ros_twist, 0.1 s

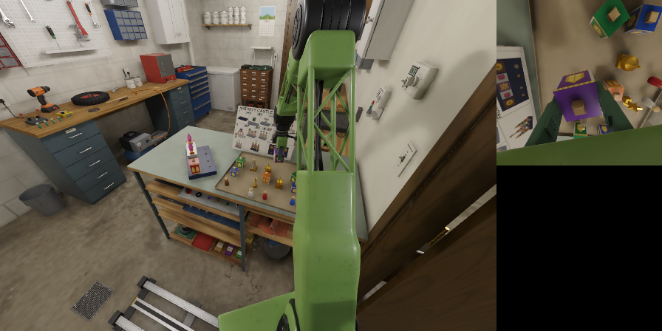R 773 -195 120, 0 0 -100, -96 27 0, 51. Base. Head -14 38. Camera 24 173 691, 77 -20 -61, -25 -97 0

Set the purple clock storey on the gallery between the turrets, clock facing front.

twist: {linear: {x: 0.084, y: 0.088, z: 0.044}, angular: {x: -0.01, y: -0.03, z: 0.73}}
gripper: {position: 0.041}
cmd_vel: {linear: {x: 0.000, y: 0.000}, angular: {z: 0.00}}
head: {pan: 0.00, tilt: 0.00}
